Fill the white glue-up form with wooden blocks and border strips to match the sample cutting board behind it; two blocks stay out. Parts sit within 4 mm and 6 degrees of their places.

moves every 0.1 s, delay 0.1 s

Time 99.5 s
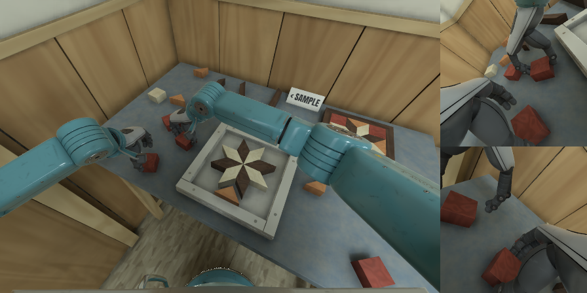C553 R473625352500600500420500560050t515510625i521575626m504575626e552572298 L447618329500600500498500400071t515496625i521411626m504410625e388582260

Rt500503500i500498500m500498499
Rt500509499i500497499m500497498
Rt501515498i499494498m500496498
Rt501515499
Rt500515499i499490498m500493499
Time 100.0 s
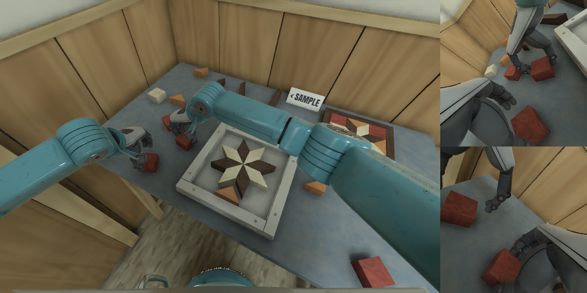C553 R473625352500600500420500560047t515511624i521573625m504573625e552572298 L447618329500600500498500400071t515496625i521411626m504410625e388582260

R500498500
R500489500e504492504
R500478499e507487506
R502467496e511485507
R506461489500499500500
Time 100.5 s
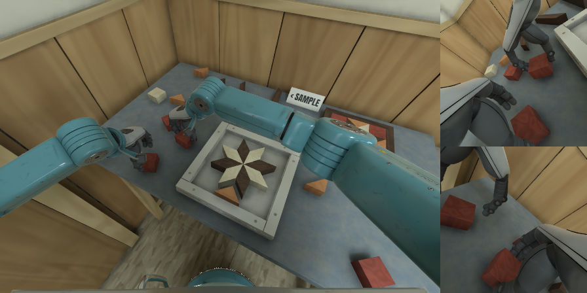C553 R474620352500600500420500560047t515511625i521572625m504572626e554569299 L447618329500600500498500400071t515496625i521411626m504410625e388582260

R514467475500496500500
R522479461500494500500
R526491453499494500500
R527497451499494500500
R525502454499494500500
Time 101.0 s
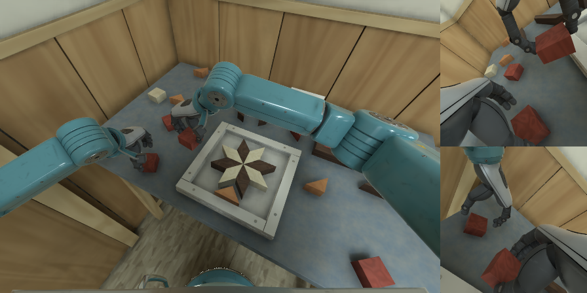C553 R482606337500600501416499554047t515510625i521572625m504572626e570568300 L447618329500600500498500400071t515496625i521411626m504410625e388582260

R523505459499494499500
R517508469499495499500
R511510479
R505508489499499500500
hold
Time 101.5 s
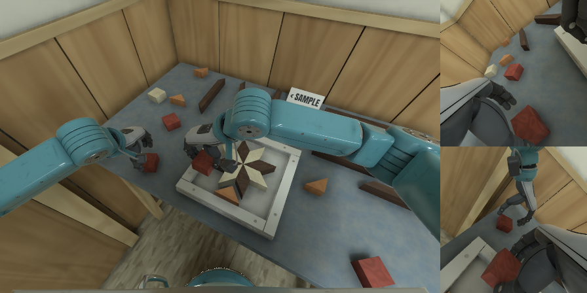C553 R492609318500600501412500547047t515510625i521572625m504572626e584572295 L447618329500600500498500400071t515496625i521411626m504410625e388582260

hold
hold
R500502501499498500500
R499504502499496500500
R499508502500497500500
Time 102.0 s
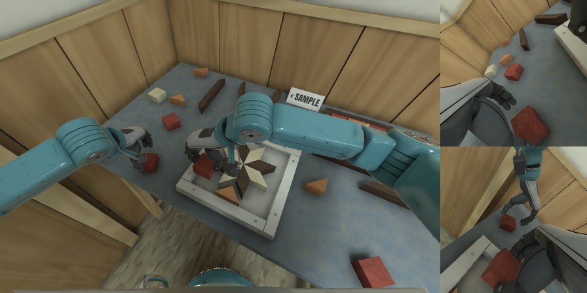C553 R493610318500600500411500545047t515510625i521572625m504572626e585573294 L447618329500600500498500400071t515496625i521411626m504410625e388582260

R500512501
R500515500
R500515500
R500513500
R500510500
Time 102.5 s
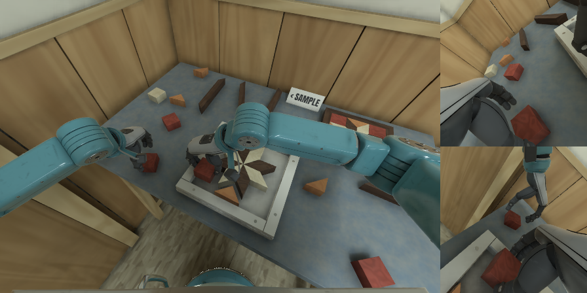C553 R492616318500600500410500543047t515510625i521572625m504572626e585576293 L447618329500600500498500400071t515496625i521411626m504410625e388582260

R500507500
R500506500
hold
hold
hold
Rt500508499i500496499m500497499 L501508500t500496500i500504500m500505500
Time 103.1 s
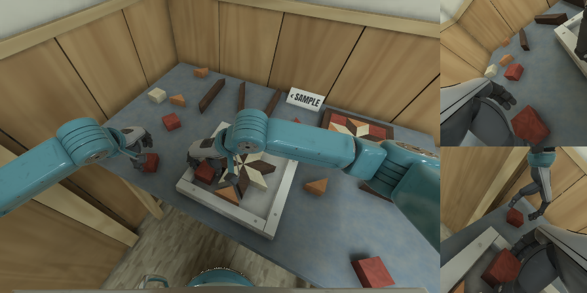C553 R492620318500600500410500543047t515510625i521572625m504572626e585577292 L447618329500600500498500400071t515496625i521411626m504410625e388582260

Rt500501500i500500501m500499500 L502515500
Rt500499500i500501500m500501500 L501515500t500496500m500505500
Rt500499500i500502500m500502500 L500510500t500496500i500504500m500505500
Rt500499500i500503500m500503500 L500506499t500496500i500504500m500505500
R500499500t500498500i500503500m500504500 Lt500496500i500504500m500505500
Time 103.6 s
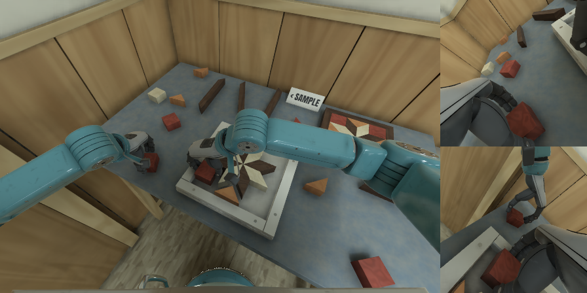C553 R492620318500600500410500543050t515508625i521573625m504573626e585577292 L447624329500600500498500400061t515492625i521415626m504416625e389584259

R500491500t500493500i500514500m500515500 Lt500496500i500505500m500505500
R503481500t500491500i500516500m500518500 Lt500496500m500505500
R516476500500502500500t500495500i500512500m500513500 Lt500496500i500505500m500505500
R531477499500504500500t500500499m501505500 Lt500501500i500505500m500499500
R544485498500505500500t500504500 Li500506500m500499500
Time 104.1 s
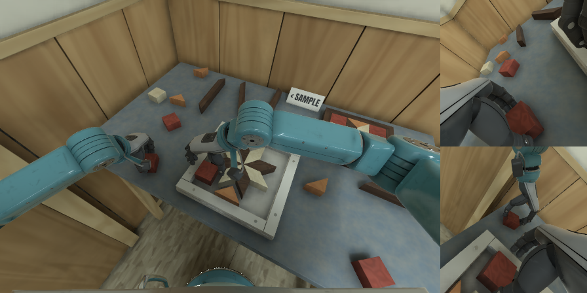C553 R495613318500600500410500544074t515500625i521589626m504590626e588574293 L447624328500600500498500400050t515487625i521422626m504423625e389584259

R551492497500506500500t500503500m500499500 Lt500497500i500501500m500501500
R554496497500506499500 Lt500490499i500503499m500504499
R554497497499506499500 Lt501485498i500506499m500505499
R554498498499507500500 Lt501486498i500508498m500505499
R554498497500507500500 L500498501t501486498i500510498m500506499
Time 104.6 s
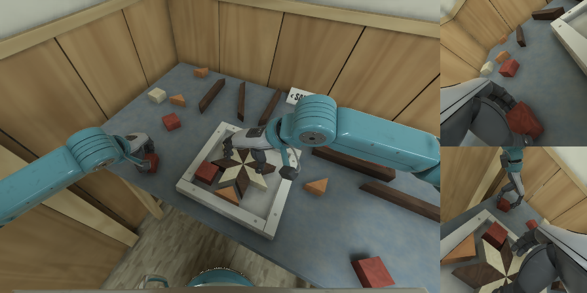C553 R521608317500600500416500554071t515503624i521590626m504590626e610569281 L447624328500600500498500400048t515486624i521424626m504423625e389584259

R555498497500506500500 L500490500
R555498497500506500500 L500480500
R554498498500507499500 L503469501
R553498498499507499500 L510462503500502500500
R550499498499506500500 L525468508499505500500
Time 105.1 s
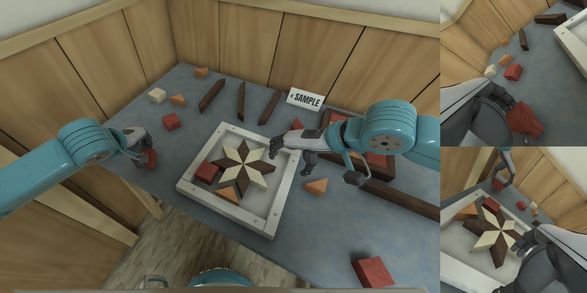C553 R551607315500600501423500564071t515503624i521590626m504590626e630559260 L448617329500600500498500400047t516486624i521424625m504424625e389582261

R545499498500505500500 L540478512499508500500
R535499498500504500500 L549489515500509500500e535504535
R525499499500503500500 L552495515500510500500
R513499500 L552499515500510500500
L551500515501510500500
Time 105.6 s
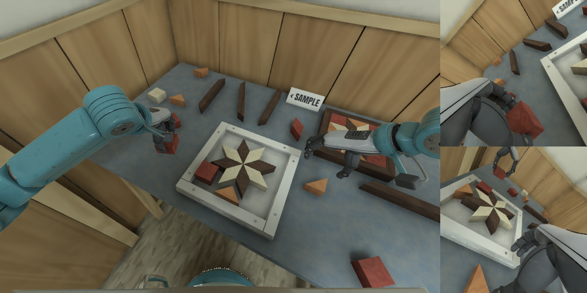C553 R571607314500600500429500570071t515503624i521590626m504590626e637548245 L468606335500600499484499401047t516486624i521424625m504424625e403583278

L551500515501510500500
L552499515500510500500
L552500515500510499500
L551501515501510499500
L546502513501509499500
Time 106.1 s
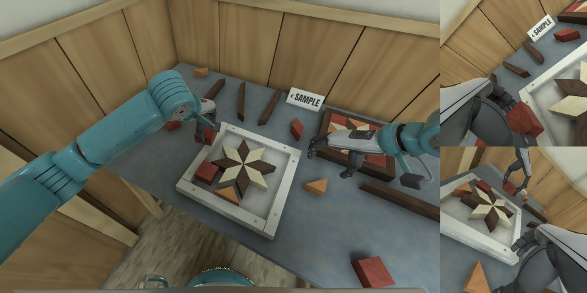C553 R573606314500600500429500570071t515503624i521590626m504590626e637548244 L496606343499600499466499406047t516486624i521424625m504424625e426582290

L540504512501508499500e531491510
L530507509501506500500
L520509506500504500500
L510506503500502499500
hold
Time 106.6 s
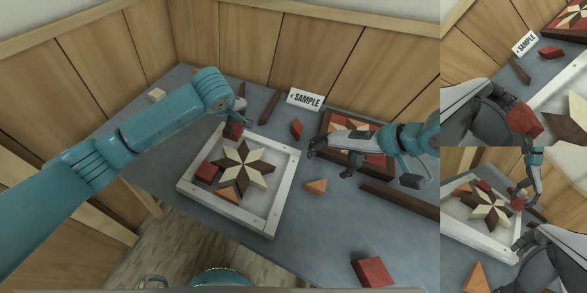C553 R572607314500600500429500570071t515503624i521590626m504590626e637548244 L515609348499600499454499411047t516486624i521424625m504424625e441579294

R500500500
hold
L500501500
L500502500
L501504499
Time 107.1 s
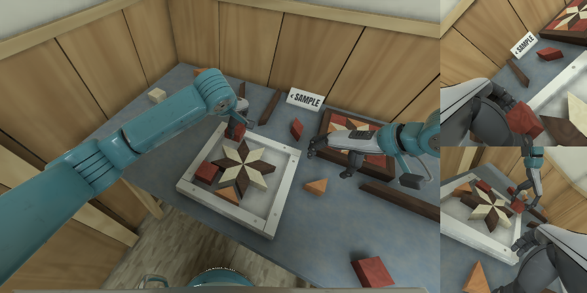C553 R573607314500600500429500570071t515503624i521590626m504590626e637548244 L515610349500600500454500411047t516486624i521424625m504424625e441579294

L501508499500501500500
L501512500
L500514501
L500514500
L500513499
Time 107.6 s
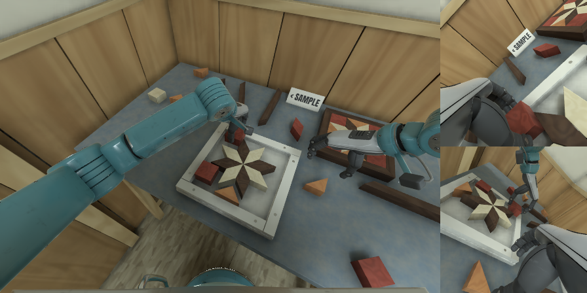C553 R573607314500600500429500570071t515503624i521590626m504590626e637548244 L516615349500600500453500412047t516486624i521424625m504424625e441581293

L500511500
L499508500
L500505500
hold
hold
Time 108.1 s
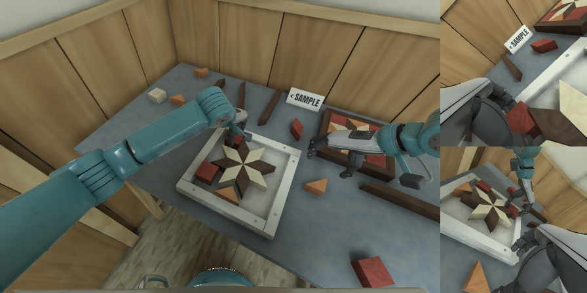C553 R573607314500600500429500570071t515503624i521590626m504590626e637548244 L516620349500600500453500412047t516486624i521424625m504424625e441583291

L500500500
hold
Lt500489499i499506499m500504499
Lt500496500i500502500m500502500
Lt500501500i500499500m500499500
Lt500501500i500499500
Lt500502500i500498500m500498500
Lt500502500i500497500m500497500
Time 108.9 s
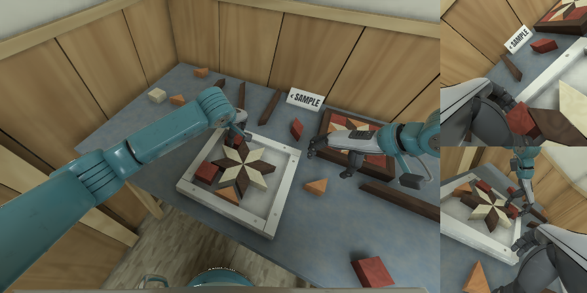C553 R573607314500600500429500570071t515503624i521590626m504590626e637548244 L516620349500600500453500412050t515488624i521423625m504423625e441584291

Lt500504500i500493500m500492500
Lm500492500
Lt500501500i500496500m500493500
Lm500495500
hold
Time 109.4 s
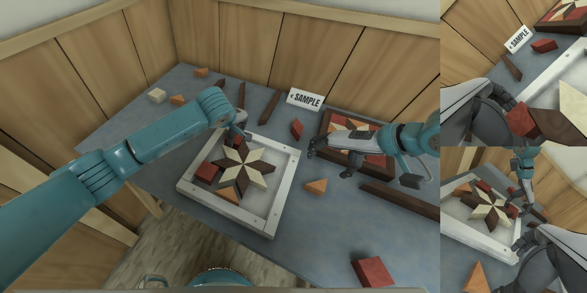C553 R573607314500600500429500570071t515503624i521590626m504590626e637548244 L516620349500600500453500412061t515492624i521416625m504415625e441584291

hold
Lm501500500
Lm501501500
Lm500502500
L500495500m500502500
L500489500m500502500
L500487500m500502500
L500489500
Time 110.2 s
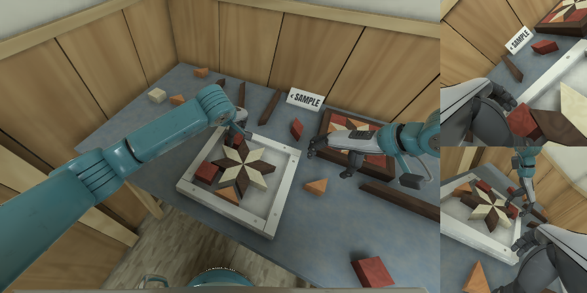C553 R573607314500600500429500570071t515503624i521590626m504590626e637548244 L516618349500600500453500412061t515491624i521416625m504415625e441583292

L500493500
hold
hold
hold
L494493499500498500500t500495500i500505500m500505500
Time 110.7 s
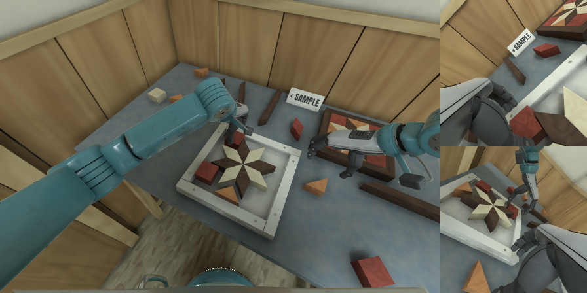C553 R573607314500600500429500570071t515503624i521590626m504590626e637548244 L516615349500600500453500412060t515491624i521416625m504416625e441582292

L486487497500495500500
L472487495500491500500t499500500i500501500m500501500
L460491493500487500500t500496500i500503500m500501500
L452495492500484500500t500499500i500501500e465505491
L448497491500483500500t500497500i500503500e463504489
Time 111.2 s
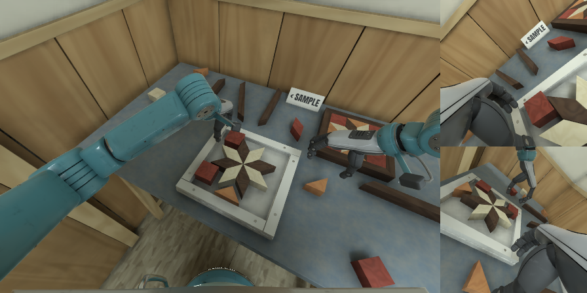C553 R573607314500600500429500570071t515503624i521590626m504590626e637548244 L502609346500600500467500406052t515487625i521420625m504419625e433583291

L446498490500483501500t500492499i500505499m500504499
L445499490499482501500t500499500i500499500m500501500
L445499490499482500500t500501500
L446499490499482500500
L446499490500482501500i500499500
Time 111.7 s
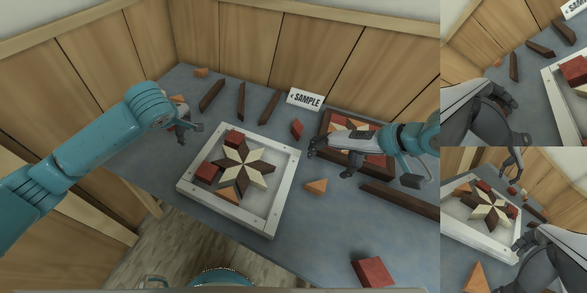C553 R573607314500600500429500570071t515503624i521590626m504590626e637548244 L474608341501600500498500400048t515484624i521421625m504421625e414585283

L446499490500482501500e468496480
L446499490499482500500t500501500e468493480
L446499490499482500500
L446499490499483501500
L447498491500483501500
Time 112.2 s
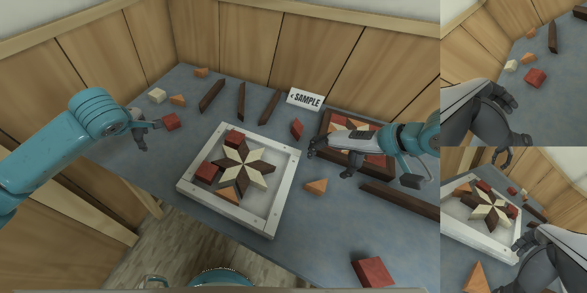C553 R573607314500600500429500570071t515503624i521590626m504590626e637548244 L448608336501600500528500404049t515485624i521421625m504421625e398583272

L451498491500484500500
L456499492500486500500
L465499494500489501500
L475499496499492501500
L487500498499495501500
